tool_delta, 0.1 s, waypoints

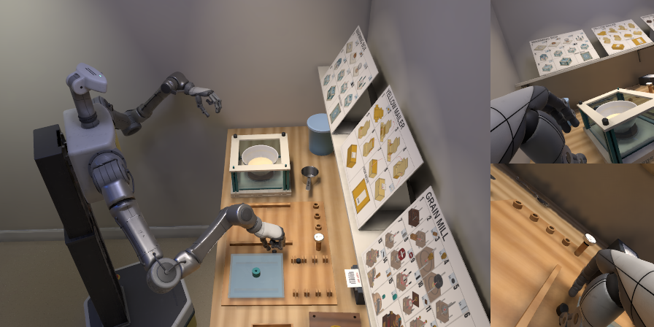R 28 1389 1196, 5 100 0, 100 -5 -1, 15, tips 15 29 134, 16 72 135, 6 47 80, -11 44 71. L -231 1196 1879, 37 83 -42, -89 44 9, 40, tips 14 -23 134, 26 -79 135, 7 -79 135, -11 -43 71. Base. Camera 1432, -4 63 78, 100 6 0

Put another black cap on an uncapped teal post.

R499500515500500500501t499500500i499500500m500500501r500500500 L500500500500500500499t500499500i499499500m500500500r500500499
